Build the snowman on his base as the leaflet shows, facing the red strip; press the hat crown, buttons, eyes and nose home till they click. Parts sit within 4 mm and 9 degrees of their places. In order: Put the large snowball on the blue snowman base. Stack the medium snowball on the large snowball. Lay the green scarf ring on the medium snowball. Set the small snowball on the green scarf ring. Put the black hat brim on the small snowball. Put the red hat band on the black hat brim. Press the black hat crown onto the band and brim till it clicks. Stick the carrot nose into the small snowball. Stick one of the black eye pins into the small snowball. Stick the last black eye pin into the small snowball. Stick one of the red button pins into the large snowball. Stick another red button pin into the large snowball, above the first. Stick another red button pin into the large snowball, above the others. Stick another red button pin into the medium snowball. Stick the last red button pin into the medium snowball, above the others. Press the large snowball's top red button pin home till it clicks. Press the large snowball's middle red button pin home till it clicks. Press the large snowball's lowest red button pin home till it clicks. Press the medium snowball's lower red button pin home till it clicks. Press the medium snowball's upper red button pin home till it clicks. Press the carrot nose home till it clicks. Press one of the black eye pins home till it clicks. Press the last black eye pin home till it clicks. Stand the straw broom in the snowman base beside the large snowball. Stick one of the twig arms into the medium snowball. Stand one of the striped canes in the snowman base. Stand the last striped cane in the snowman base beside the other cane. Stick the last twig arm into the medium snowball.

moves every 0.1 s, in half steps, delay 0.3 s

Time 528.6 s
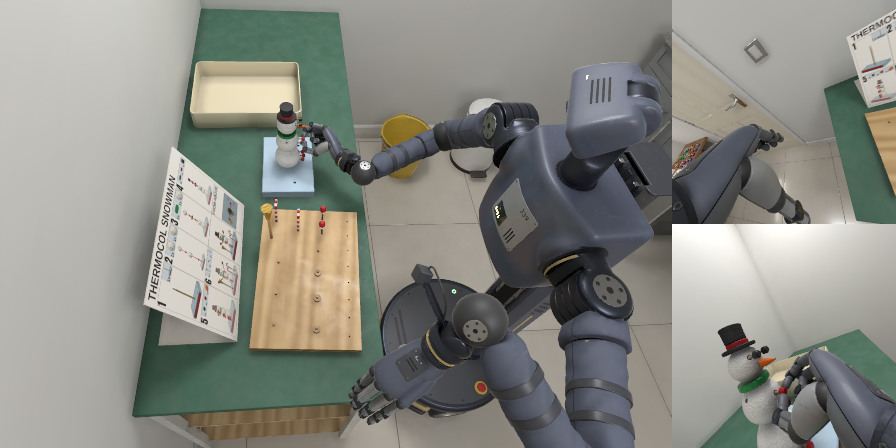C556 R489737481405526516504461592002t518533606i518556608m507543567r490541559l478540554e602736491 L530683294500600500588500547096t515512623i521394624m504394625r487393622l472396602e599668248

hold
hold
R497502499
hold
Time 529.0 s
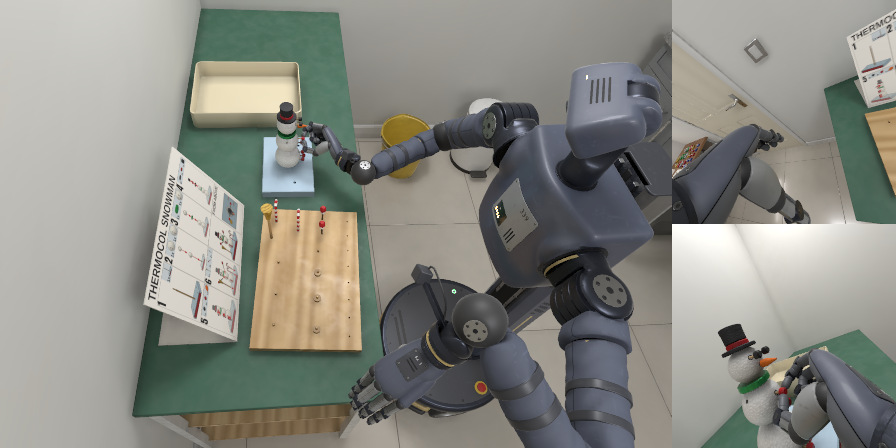C556 R489737481405526516504461592002t517533606i519556608m507543568r490541560l478540555e602736491 L530683294500600500588500547096t515512623i521394624m504394625r487393622l472396602e599668248

Rt500501499
R496500500t500502499m500501499r500501499
Rl500501499
R496500501i500496498m500501498r500501498l500501498
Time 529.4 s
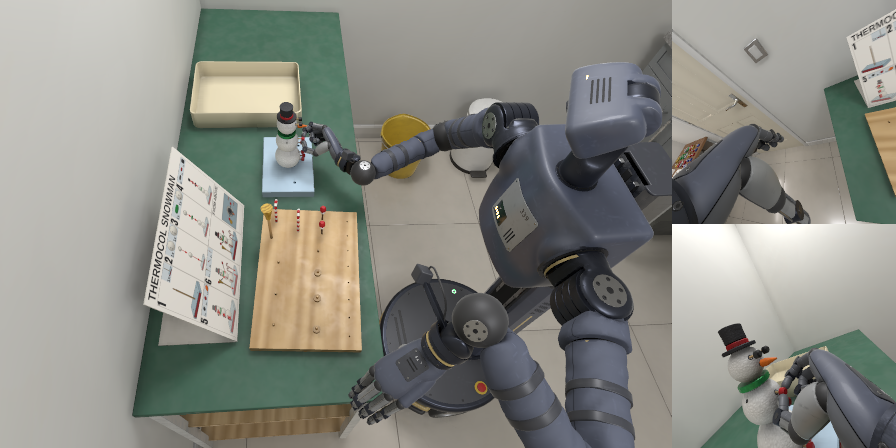C556 R489737481405526516504461592002t517533606i519556608m507543568r490541560l478540555e602736490 L530683294500600500588500547096t515512623i521394624m504394625r487393622l472396602e599668248

Rt500501499i500497498m500500499
Rt500500499r499500500l501500500
R496502501m500499501l501499501
Rr500499502
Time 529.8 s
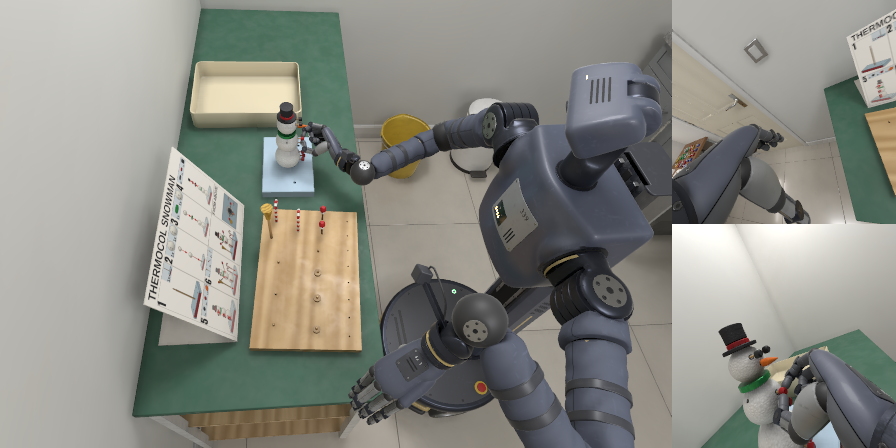C556 R488737481405526516504461592002t517534606i519556608m507544566r490542559l478541554e601736490 L530683294500600500588500547096t515512623i521394624m504394625r487393622l472396602e599668248

R497502499m500500502l500500501
hold
hold
Rt501501499
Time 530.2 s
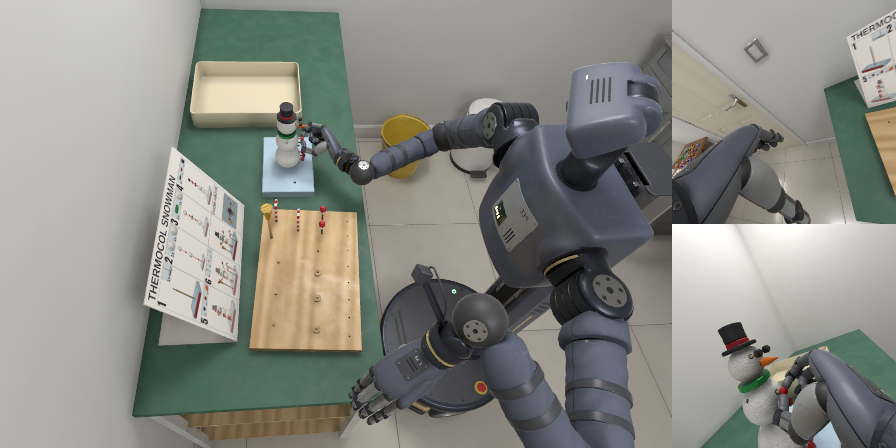C556 R488737482405526516504461592002t517533606i519556607m507544567r490542559l479540554e601736490 L530683294500600500588500547096t515512623i521394624m504394625r487393622l472396602e599668248

R498498501t501502499i501496499m500500499r500500499
Rm500500498r500501498l500500499
hold
Rm500500498r500501498l500500498
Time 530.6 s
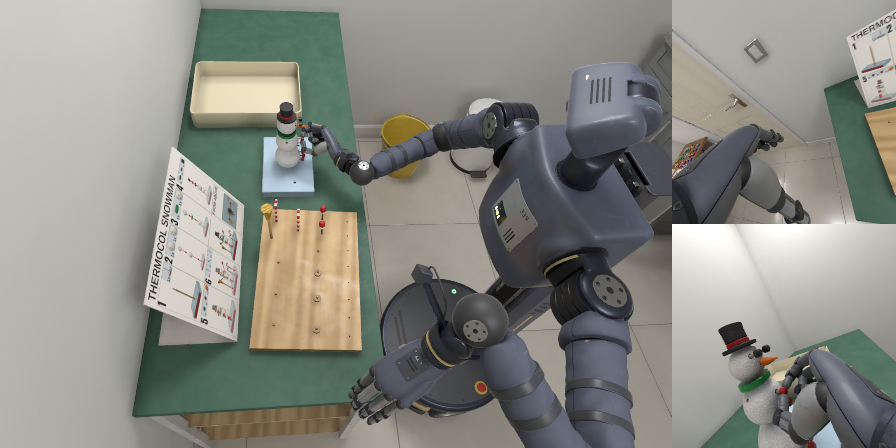C556 R488737481405526516504461592002t517533605i519556607m507544568r490541560l478541554e601736490 L530683294500600500588500547096t515512623i521394624m504394625r487393622l472396602e599668248

hold
hold
Rt500501500i500498499
Rt500499500i500499500m500500501r500500501l500500501
Rt500498500i500501500
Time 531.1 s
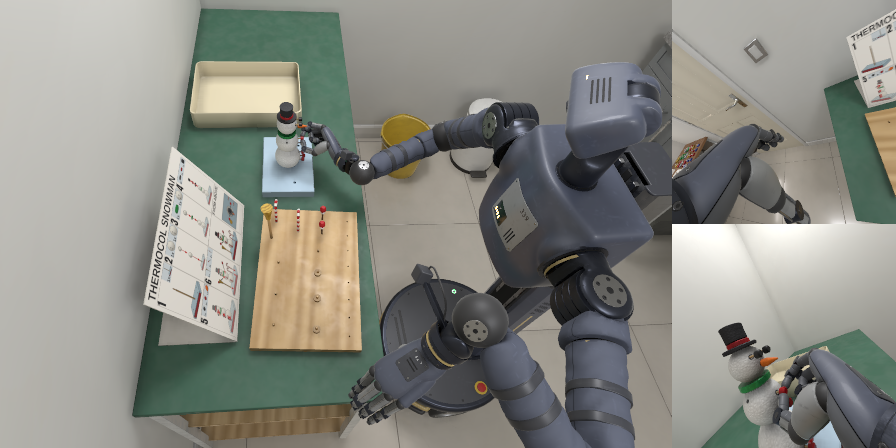C556 R488737482405526516504461592001t517534605i519556608m507544565r490542558l478541552e601736490 L530683294500600500588500547096t515512623i521394624m504394625r487393622l472396602e599668248

Rt500496501i500503500
Rt500496501i500504500
Rt500492500i499510500m500500502r500499501l500500501
Rt500494500i499510500m500499505r500498503l501499504
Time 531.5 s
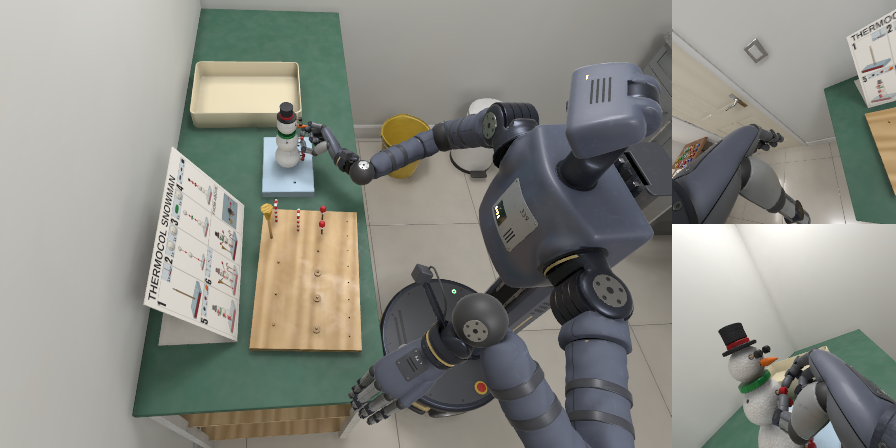C556 R488737482405526516504461592003t517533606i519557608m507544566r490542559l478541553e601736490 L530683294500600500588500547096t515512623i521394624m504394625r487393622l472396602e599668248

Rt500497500m500500506r500498504
Ri499503499m500500505r500498503l501499504
Rr500499503
Rm499500502l500500502
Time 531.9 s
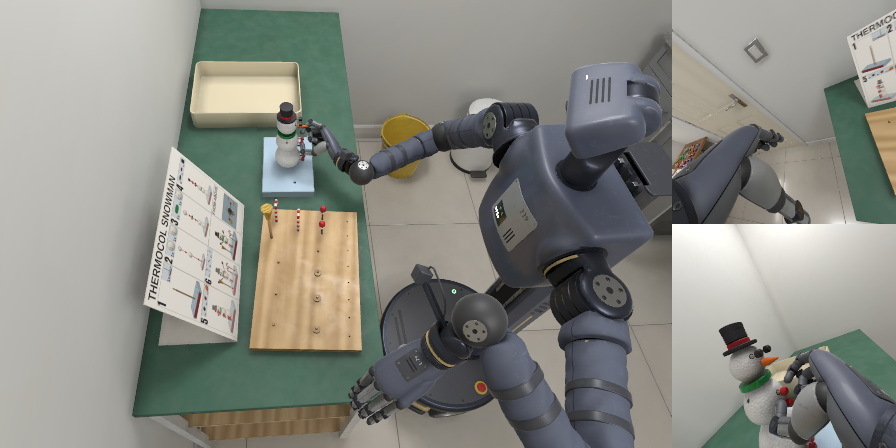C556 R487737481405526516504461592016t517525606i518568608m507543569r490541561l478540556e601736490 L530683294500600500588500547096t515512623i521394624m504394625r487393622l472396602e599668248

Rr500500502
Rl500500501
Rr500501501
Rr500501501
R508500499
R524500501e517490515
R540500503
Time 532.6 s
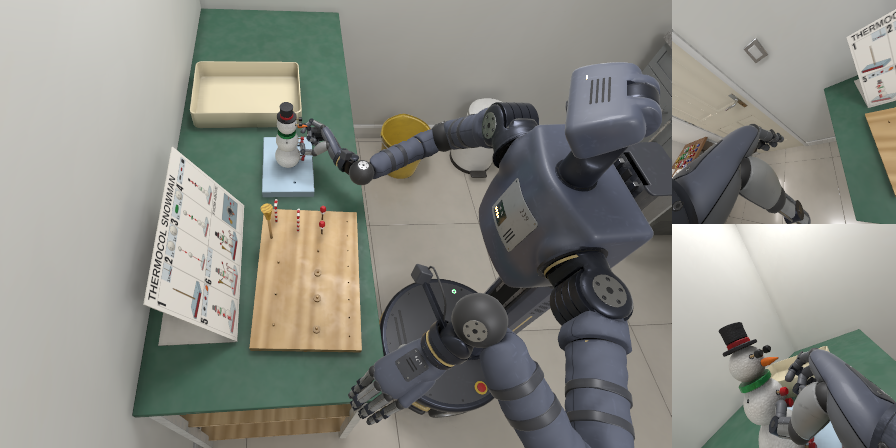C556 R488737482405526516504461592016t517525606i517569607m506544574r490540565l478539560e601736490 L530683294500600500588500547096t515512623i521394624m504394625r487393622l472396602e599668248

R553500503
R553500503
R541500501
R524500501
